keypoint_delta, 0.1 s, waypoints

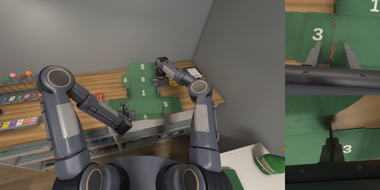R 125 629 541, 2 95 -33, 100 0 4, 2. L -100 639 406, -4 61 79, 100 0 4, 42. Base. Head 0 50. Camera 673, 0 77 64, 100 0 0

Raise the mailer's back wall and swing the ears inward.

R500500498504502504495502503 L500511514500498501500498501 B500500500 E498500
